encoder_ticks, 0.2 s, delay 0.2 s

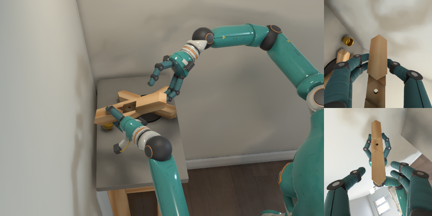R joints 90 80 -43 101 -51 38 -13, 603 -121 277, 43 86 -27, -41 -8 -91, 57, tips 0 -38 146, 12 36 147, -12 36 146. L joints 91 34 -32 88 -140 54 42, 724 -38 217, 77 -57 -30, 42 8 91, 32, tips 0 24 145, 12 -25 146, -12 -25 147. Torso joints 392. Base. Camera 417 574 1047, 15 -62 -77, -97 -24 0
3076,2963,1561,3192,1469,2476,1895,57,0,-38,146,12,36,147,-12,36,146,3081,2433,1687,3052,453,2662,2521,32,0,24,145,12,-25,146,-12,-25,147,392,0,0,2048

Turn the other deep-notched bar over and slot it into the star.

3119,2904,1509,3182,1398,2438,1946,57,0,-38,146,12,37,147,-12,37,146,3082,2432,1687,3052,454,2663,2522,17,0,-5,132,12,-1,138,-12,-1,138,392,0,0,2048
